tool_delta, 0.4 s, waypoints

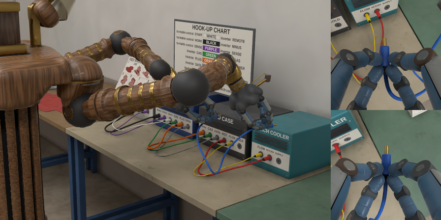R 367 545 1788, 55 83 10, -45 39 -80, 10, tips 0 -19 178, 18 1 179, 5 10 173, -10 -6 174. L 176 549 1895, 69 71 16, 65 -50 -58, 14, tips 0 20 179, 20 -2 179, 5 -14 176, -10 4 172. Base. Camera 821, 0 26 96, 100 -1 0

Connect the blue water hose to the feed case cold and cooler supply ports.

R486525482516489473490t500502499i492499496m493488492r513507492 L519503516514517480486t500500500i500507501m494508495r510494493 B501500500
